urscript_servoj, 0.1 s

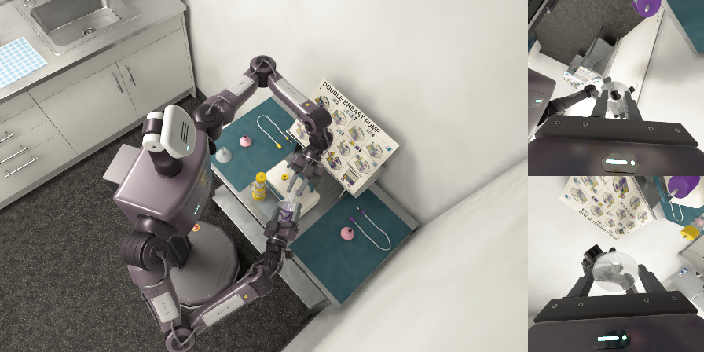R joints 31 35 -48 111 -35 19 0, 416 109 386, 0 100 0, -71 0 -71, 79. L joints 85 75 -82 110 -61 49 58, 418 169 394, -15 -82 -56, 97 0 -26, 27. Torso joints 926. Base. Camera 396 -375 1553, -8 44 -90, 95 31 7
servoj([0.5419, 0.6166, -0.8461, 1.9340, -0.6060, 0.3313, 0.0053]) # right
rq_move(71) # right
servoj([1.4867, 1.3049, -1.4367, 1.9231, -1.0681, 0.8490, 1.0108]) # left
rq_move(192) # left
set_torso([0.926])
set_base([0.000, 0.000, 0.0000])

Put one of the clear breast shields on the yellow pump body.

servoj([0.5423, 0.6161, -0.8466, 1.9330, -0.6061, 0.3312, 0.0052]) # right
rq_move(77) # right
servoj([1.4857, 1.3062, -1.4358, 1.9262, -1.0660, 0.8493, 1.0140]) # left
rq_move(157) # left
set_base([0.000, 0.000, -0.0001])
